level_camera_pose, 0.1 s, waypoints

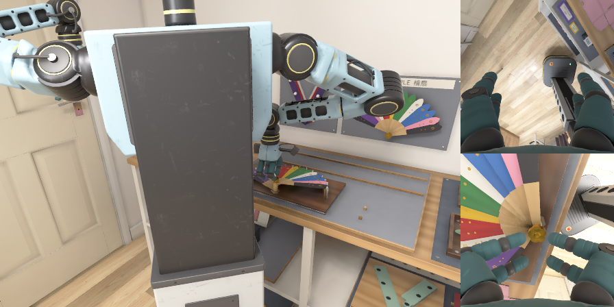R 110 471 860, 0 100 0, -39 0 -92, 25, tips 19 -21 109, 19 20 109, -19 20 109, -19 -20 109. L -449 156 874, 0 100 0, 99 0 16, 112, tips 19 66 131, 19 -66 131, -19 -66 131, -19 66 131. Base. Camera 1322, -2 40 92, 100 5 0
R527618465500600500461500408025t500500500i500500500m500500500r500500500 L388539469500600500599500516112t500500500i500500500m500500500r500500500 B500500500

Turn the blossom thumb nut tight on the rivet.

R527618462500600500530500405025m500500499 L388539468 B500500499
